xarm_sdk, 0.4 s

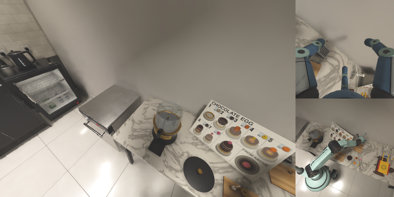R 679 -402 181, 83 -25 -50, 1 -89 46, 110, tips 0 -63 146, 54 31 147, -55 32 146. Base. Camera 44 253 744, 63 38 -68, 52 -86 0
arm.set_servo_cartesian([678.6, -401.7, 181.0, 137.4, -46.9, 34.5])
arm.set_gripper_position(658)
arm.move_thumb(0.0, -63.0, 146.4)
arm.move_index(54.3, 31.5, 146.5)
arm.move_middle(-54.6, 31.7, 146.3)
base.move(0.0, 0.0, 0.0)

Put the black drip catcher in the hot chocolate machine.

arm.set_servo_cartesian([682.1, -401.2, 92.0, 140.8, -47.5, 36.1])
arm.move_thumb(0.0, -63.9, 146.3)
arm.move_index(54.3, 31.6, 146.5)
arm.move_middle(-54.7, 31.8, 146.3)
